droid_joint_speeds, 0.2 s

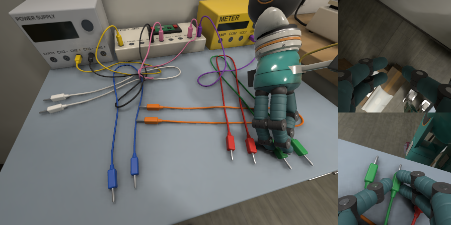R joints 92 54 -124 101 -44 68 104, 231 -233 19, -74 8 -66, -18 93 31, 5, tips 0 -11 145, 12 10 146, -12 12 147. L joints 111 88 -104 108 -92 83 -18, 449 424 239, 13 31 -94, 53 -82 -20, 18, tips 0 18 146, 12 -18 147, -12 -17 147. Torso joints 486. Base. Head -15 52. Camera 180 -19 235, 59 -15 -79, -25 -97 0

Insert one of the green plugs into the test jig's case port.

[0.00, 0.00, 0.00, 0.00, 0.00, 0.00, 0.00, 0.95, 0.000, -0.011, -0.004, 0.000, -0.012, 0.000, 0.000, 0.000, 0.000, 0.00, 0.00, 0.00, 0.00, 0.00, 0.00, 0.00, 0.86, 0.000, 0.000, 0.000, 0.000, 0.000, 0.000, 0.000, 0.000, 0.000, 0.000, 0.000, 0.000, 0.00, 0.00, 0.00]
